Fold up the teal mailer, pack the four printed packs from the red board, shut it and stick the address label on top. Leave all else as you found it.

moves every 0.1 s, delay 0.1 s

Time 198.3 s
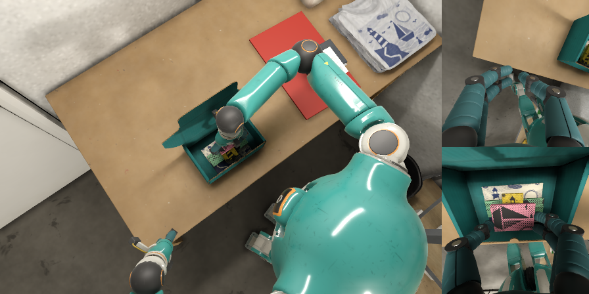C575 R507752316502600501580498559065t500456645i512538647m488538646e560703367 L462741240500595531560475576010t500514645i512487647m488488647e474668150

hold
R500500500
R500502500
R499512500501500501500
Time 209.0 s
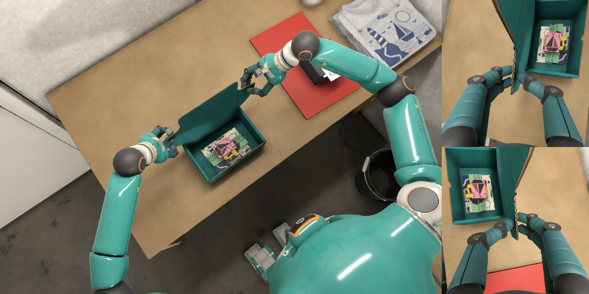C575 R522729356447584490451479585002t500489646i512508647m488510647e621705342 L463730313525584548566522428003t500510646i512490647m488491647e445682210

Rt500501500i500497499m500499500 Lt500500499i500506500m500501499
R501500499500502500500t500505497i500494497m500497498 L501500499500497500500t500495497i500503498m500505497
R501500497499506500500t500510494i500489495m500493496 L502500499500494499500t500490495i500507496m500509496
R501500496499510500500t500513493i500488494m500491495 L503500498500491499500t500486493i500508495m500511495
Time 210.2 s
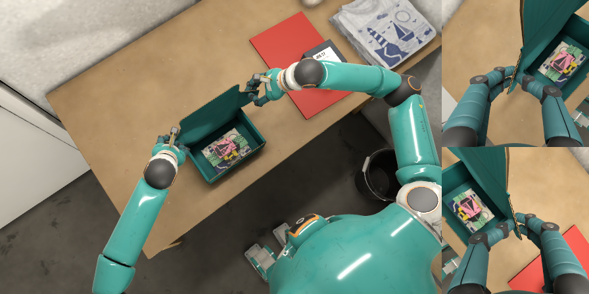C575 R525730351450584518508484598000t500492644i512505646m488509647e625704342 L467730310498584554596517478000t500508645i512494646m488490647e445676207

R496501487495535502500 L513501499501465495500
R495502487495535502500 L513501501502465495500
R494502488496533503500 L512501502502466495500
R493502490496531503500 L511501503502469496500
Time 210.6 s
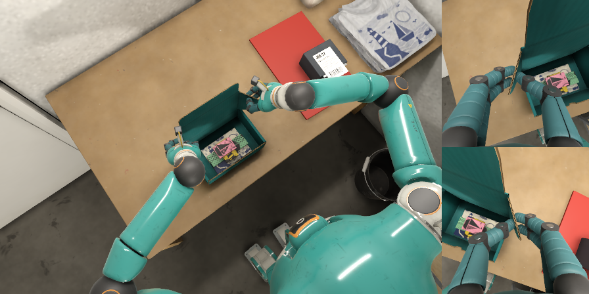C575 R524729346461584536556491582000t500492645i512505646m488509646e617705342 L472730310477584549595509529000t500508645i512494646m488491647e447675215

R493502492496529503500e470500497 L510501503502471496500e511499528
R493502493497526503500e476490498 L508501504503474496500e512498525
R494503495498523502500e480482499 L507501504503477497500
R494503496498520502500e483482500 L505501504502480498500
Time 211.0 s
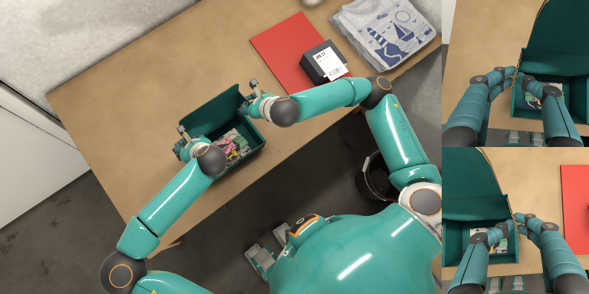C575 R522729343473585546585498553000t500492645i512505646m488509646e605704341 L476730311464584540576503564000t500508645i512494645m488491647e451675226

R495502497498517502500e486486499 L504501503502483498500
R496502498498514502500e489487499 L503501503502486498500t500489495i500505499
R497502499499511502500e492486499 L502500503502489498500
R498502499499508501500i500493497m500487495 L502500502501492499500
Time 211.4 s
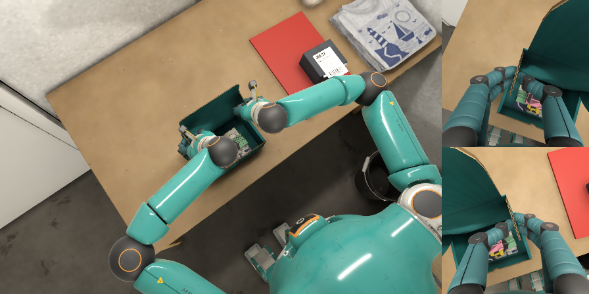C575 R520729341483585550595502530000t500491645i512504646m488509646e598695340 L478730312457585532558498582000t500508645i512494646m488491647e456675235

R499502500499506500500e496493500 L501500501501494499500
hold
L500500501500499500500
hold
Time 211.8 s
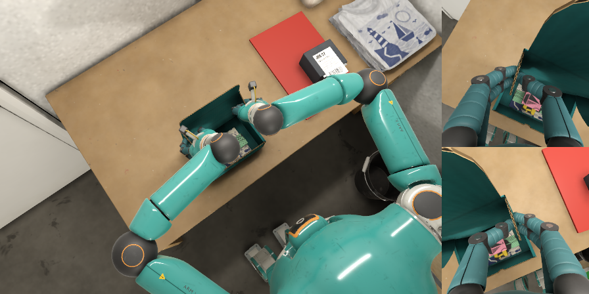C575 R520730341485585550597502525000t500491645i512504646m488509647e596693340 L478730312456585530553498585000t500508645i512495646m488491647e456676236

hold
R503503498500497504500t500511495i500495498m500489495 L501503496504503499500t500489495i500503498m500513494
R506505495500494507500t500510496i500496499m500490496 L504505492508507497500t500490496i500502499m500512495
R509507492500491509500t500509496 L506507488511510496500t500491496i500501499
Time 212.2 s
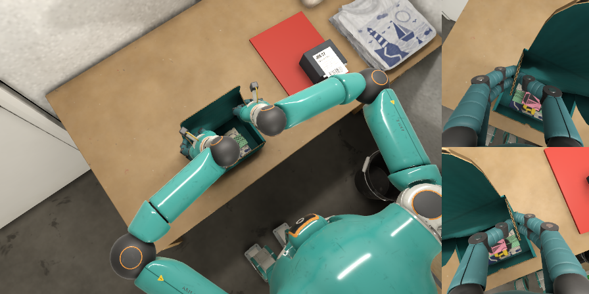C575 R520730340480584550596506528000t500491645i512504646m488509647e598693341 L479731311458584535556494582000t500508645i512495646m488491647e456676235

R510508491501489511500t500508497i500497499m500491497 L507509486513512496500t500492496m500511495
R510509491502488512500 L507512486514513498500i500501500m500511496
R510510491502488512500i500497499m500490496 L508514486514513499500
R509511491503488511500t500508497 L507515487512513499500t500492497
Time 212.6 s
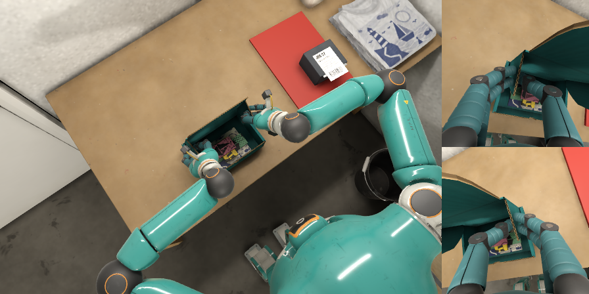C575 R525733335456577546587522545000t500491645i512505646m488509647e616699343 L482734305471574560571475566000t500509645i512494646m488492647e447681217

R508512491503489511500i500498499 L507517488510512498500m500510496
R508512491502490510500 L506519489509511497500t500493497i500501499
R507512492501490509500t500507496 L506520489509511497500
R506512493501490508500 L505520490508512497500
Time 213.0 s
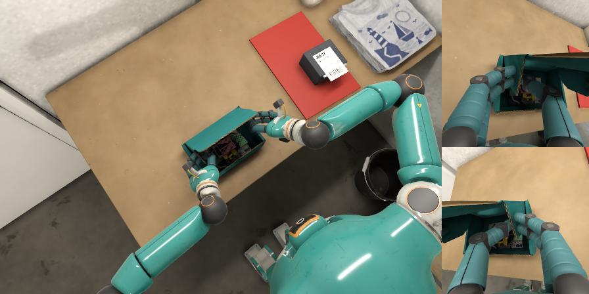C575 R528738332440569541576531557000t500491646i512505646m488509647e627703342 L485739301482566573579465551000t500509646i512493646m488492647e444686207

R506512494501490508500 L504520491507512497500i500501500m500509496
R506513494499490507500 L504519493505510497500
R506513494498490507500 L504517495503509496500
R504512495498491506500 L502511497
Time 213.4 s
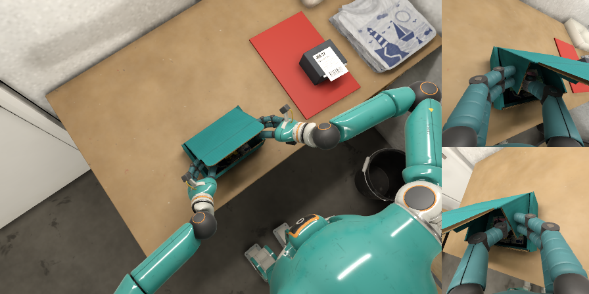C575 R531744328426561530561540568001t500490646i512506646m488509647e643708338 L487746297498558582584457532001t500510646i512493646m488493647e443692194

R503509496498493504500
R502506498498496502500
Ri500497500m500493497
hold
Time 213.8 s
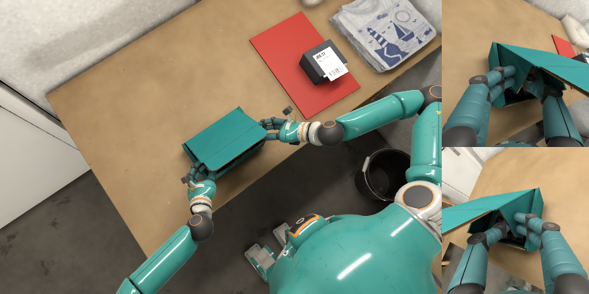C575 R531746327422558524555544572001t500488646i512506646m488508646e648708336 L488747297499558582585457531001t500510646i512493646m488492647e443693193

hold
Rt500505498i500499500m500496498
Rt500499500i500500499m500499500
Rt500498500i500501500m500502500
Rt500497500i500503500m500503500
Rt500497500i500504501m500504500
Rt500493500i500511500m500509500
Rt500492500i500515500m500512500
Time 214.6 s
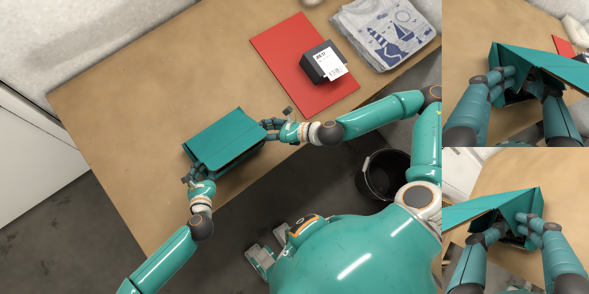C575 R531747327422558524555544571007t500485646i512509646m488511646e648708336 L488747297499558582585457531001t500510646i512493646m488492647e443693193

Rm500512500
Rt500497499i500506500m500507500
Rm500501500 Lt500490496i500500501m500508497
Ri500499500
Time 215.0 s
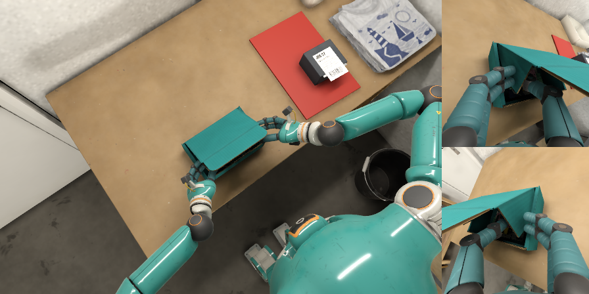C575 R531747327422558524555544571027t500478646i512522646m488523646e648708336 L488747297499558582584457531001t500510646i512493646m488492647e443693193

Rm500498500
R503497497
R509491490e506491499
R513488486e508488499
R511489486e509503496 Li500502500
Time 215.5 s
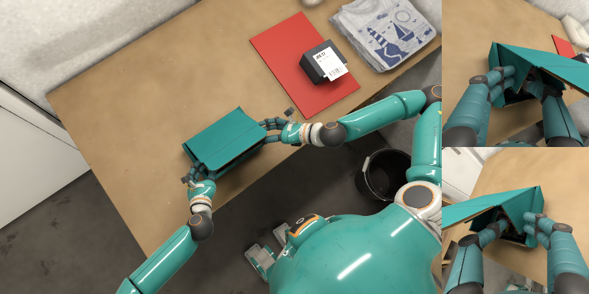C575 R533745325422558524555544571026t500478645i512521646m488522646e649706336 L488747297500558581585457531001t500510646i512492647m488492647e443693193

R507494491e508527490
R504497497e505525491
hold
hold
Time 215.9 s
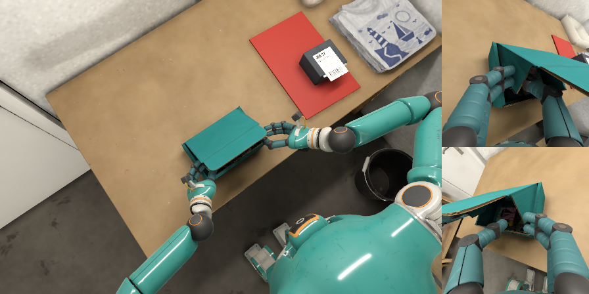C575 R537742321422558524555544571026t500478645i512521646m488521646e652712333 L488747297500558581585457531001t500510646i512492647m488492647e443693193

R499500501
R503500502500498500500t500493500i500506500m500506500
R516499505500492500500t500485500i500515500m500515500
R529497511501487500500t500478500i500523500m500522500
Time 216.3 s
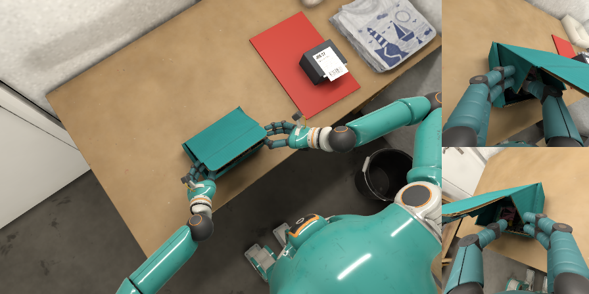C575 R537742322422558523554544572028t500477645i512522646m488522646e654712333 L488747297500558581584457531001t500510646i512492647m488492647e443693193

R537495519500486500500t500474500i500527500m500527500
R535493522499490500500t500474500i500528500m500528500
R518490514497500499500t500471500i500524500m500524500
R502489504494508498500t500472497i500525498m500525498
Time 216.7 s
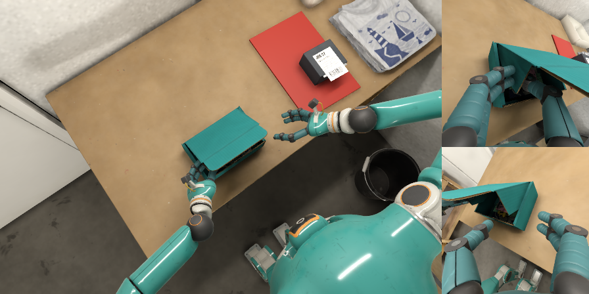C575 R552740328420559509540544580083t500449646i512550647m488550647e671686325 L488747297499558581585457531001t500510646i512492647m488492647e443693193

R496488498491513496500t500481498i500519498m500519498
R495485498490517494500i500513497m500514497
R493482498488520493500t500496499i500506498m500506498e480506515
R492479498485523492500
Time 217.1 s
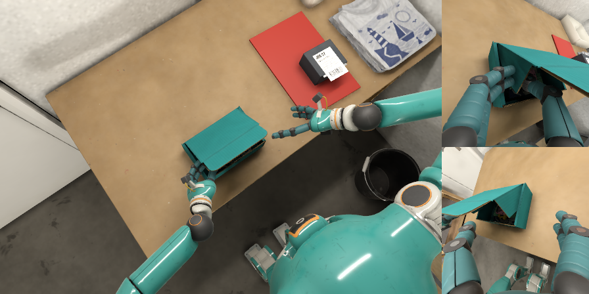C575 R552734329425565516557549566126t500422644i512576645m488576645e669686327 L488747297499558581584457531001t500510646i512492647m488492647e443693193

R491476498483527491500
R490474498482530490500
R490473497481530490500
R488474498482531490500
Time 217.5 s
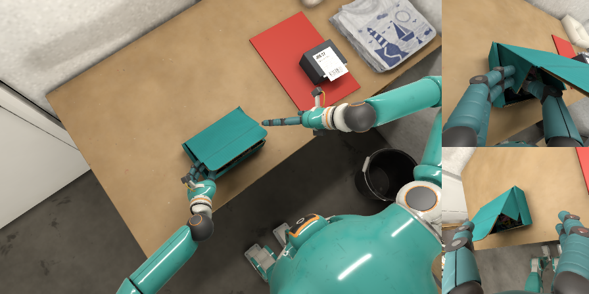C575 R548724328443578524582552525126t500420643i512578644m488578644e652688337 L488747297499558581585457531001t500510646i512492647m488492647e443693193

R481477498483531491500
R473482498485529493500
R463489497488527496500
R454494497492526498500e437491499
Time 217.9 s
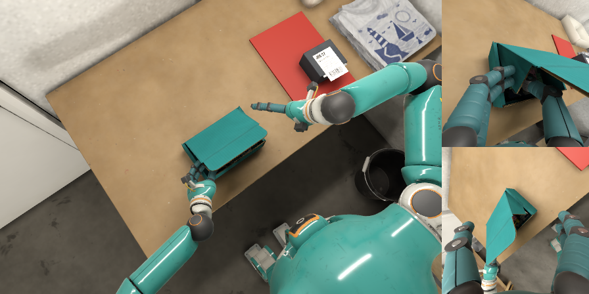C575 R541714327465591523588540474126t500420643i512578644m488578644e625685343 L488747297499558581584457531001t500510646i512492647m488492647e443693193

R448498496494524499500e439482493
R447499496495523500500e445482489
R452500497496521501500
R459500498497517501500
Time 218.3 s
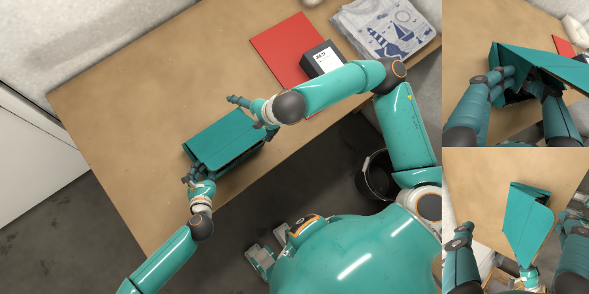C575 R519713325477594524572534439126t500420643i512578644m488578644e598679340 L488747297499558581584457531001t500510646i512492647m488492647e443693193

R468500498498513501500
R477500499498509501500
R489501500499505501500
R497500500
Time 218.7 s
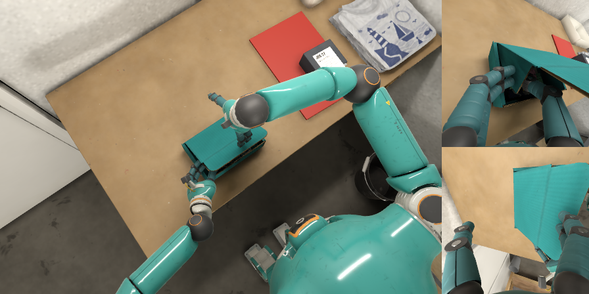C575 R505713323482595525557531424126t500420643i512578644m488578644e583677334 L488747297499558581584457531001t500510646i512492647m488492647e443693193

hold
hold
R500504500 Lt500493497m500505498
R500507500 L500501501t500498500i500501500m500501500
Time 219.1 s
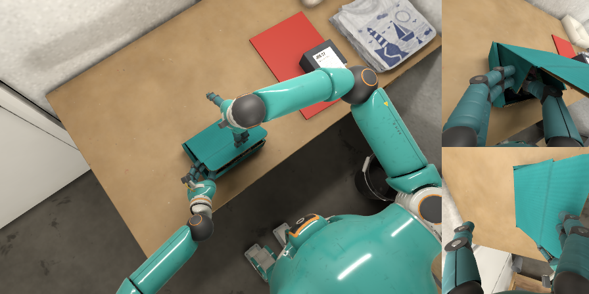C575 R504713323481595525556532423126t500420643i512578644m488578644e582677334 L488747297499558581584457531001t500510646i512492647m488492647e443693193

R499506500 Lt500501500i500499500m500499500
L501500500t500502500i500497500m500498500
L504495493t500503499i500496500m500496500
L509489485500501500500t500505500i500494500m500494500
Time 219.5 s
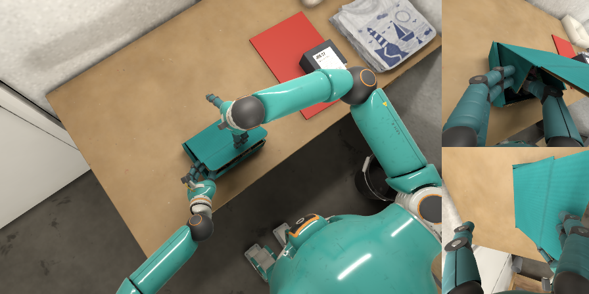C575 R504715323481595525556532423126t500420643i512578644m488578644e582679334 L488747297500558581584457531004t500512646i512491647m488490647e443693193

L510487481501504500500t500510500i500489500m500488499e500493481
L508487480500508500500m500489498e501490474
Ri500501500 L498490476500511500500m500492499
L486493472500513500500m500498500
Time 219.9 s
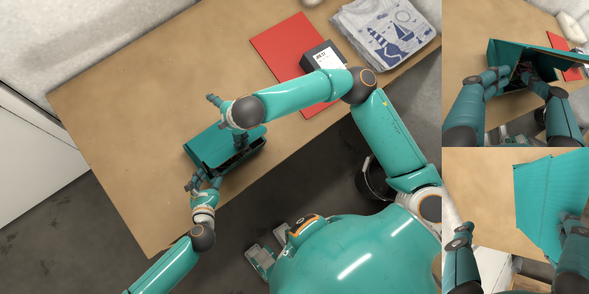C575 R504715323481595525556532423126t500420643i512577644m488578644e582679334 L491742289505558581586456526022t500520646i512482647m488480647e443689185

L473496469499512500500m500502501
R501501499 L466497472499508499500
R503506496 L471499489497503497500m500502500
R506511492 L480501508493500496500
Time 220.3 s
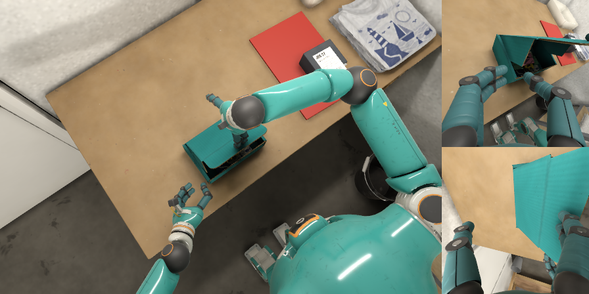C575 R504715323481595525556532423126t500420643i512577645m488578644e583679334 L480740276518559579589456513027t500522646i512479647m488479647e449673165

R506513492 L484503518489499495500
R506511493 L483504520487499494500
R506511492 L481505522486498493500
R506513491i500502499 L476507532483498491500
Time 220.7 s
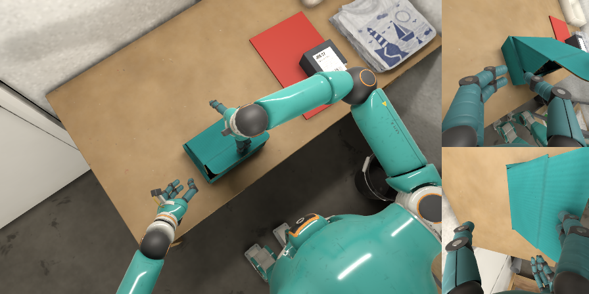C575 R506719320481595525556532423126t500420643i512577645m488578644e584681335 L473741282521567571585452520026t500522646i512479647m488479647e447672173

R506515492 L474510543481498487500
R505516493499500500500 L481512551484499484500
R505516493 L488514553489500484500
R505514493 L492514550493501485500
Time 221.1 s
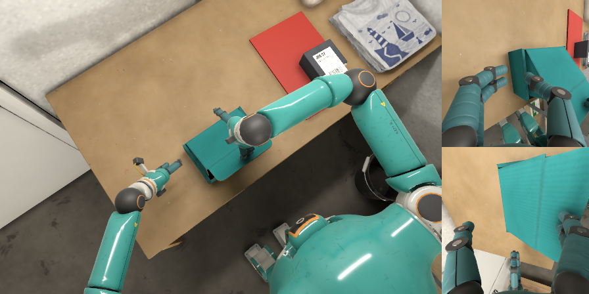C575 R509725316481595525556531423126t500420643i512577645m488578644e585685336 L463746299534578553575444535026t500522646i512479647m488479647e444679196

R504513494i500502499 L495513546496501486500
R503513494 L498513544497500487500
R503514495 L503514541497500489500
R504515495i500502499 L508514538498500491500
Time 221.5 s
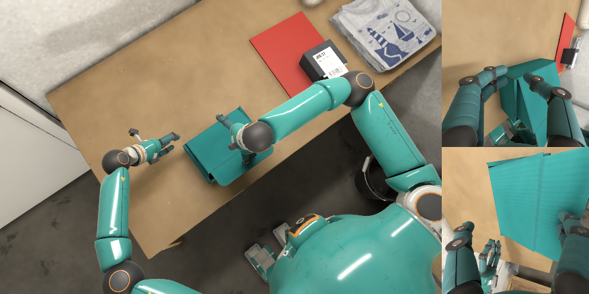C575 R511731314482595525556531423126t500420643i512578644m488578644e586688336 L461751320552572545562432538026t500522646i512479647m488479647e449693222

R504517495 L518514533499500494500
R503518495 L529514527499500497500
R503519496 L535514522
R503519497i500502499 L537514519500499500500
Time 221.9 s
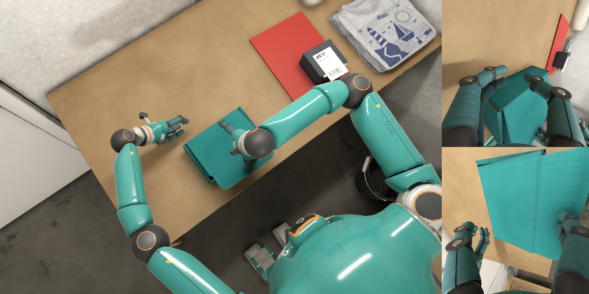C575 R512738312481595525556531423126t500420643i512578644m488578644e586692336 L470757334560568543555426539026t500522646i512479647m488479647e460702241

R502519497 L533512515
R501519498i500502500 L527510512
R501513499 L519507504
L513504496e493497494
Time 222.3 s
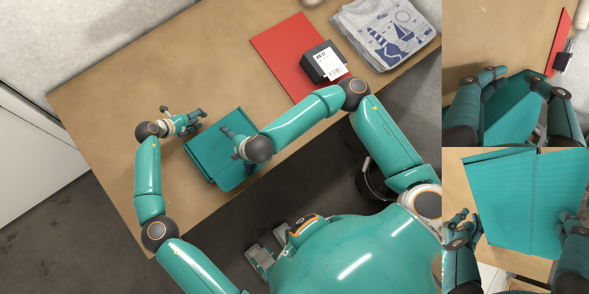C575 R513747310481595525556531423126t500420643i512579644m488578644e587697336 L484762341560568543555426540026t500522646i512479647m488479647e464704245

L505501494
Ri500499500 L502500497
hold
R500500500
